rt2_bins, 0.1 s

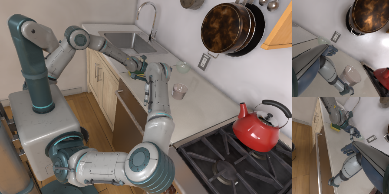R 470 -76 1041, 0 1 -100, 74 67 0, 93, tips 15 -10 122, 21 103 119, 4 105 123, -13 105 119, -28 101 98. L 726 46 1026, 35 -89 -28, -94 -34 -10, 93, tips 15 22 116, 21 -115 112, 4 -117 115, -12 -117 112, -29 -112 90. Camera -6 -510 1539, 58 53 -62, 77 -61 19

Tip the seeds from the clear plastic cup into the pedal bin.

1 128 128 128 128 128 128 0 128 128 128 128 128 128 128 128 128 128 128 128 128 128 128 128 128 128 128 128 128 0 128 128 128 128 128 128 128 128 128 128 128 128 128 128 128
